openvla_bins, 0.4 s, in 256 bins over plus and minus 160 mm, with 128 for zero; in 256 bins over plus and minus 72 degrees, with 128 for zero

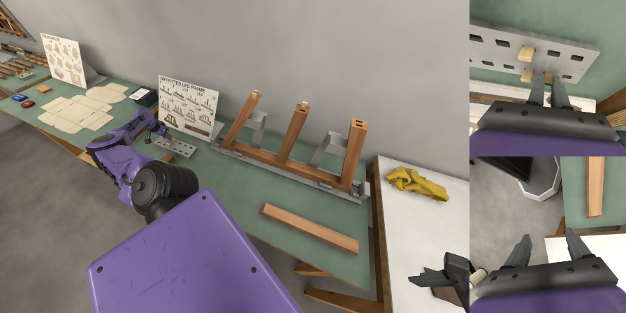R 418 318 340, -23 66 71, 38 -61 69, 68. L -407 -121 948, 15 29 95, -91 -33 24, 18. Base. Head 52 54. Camera 744, 0 -59 -81

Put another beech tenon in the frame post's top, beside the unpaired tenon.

128 128 128 128 128 128 183 128 124 123 128 128 128 0 128 128 128 128 128
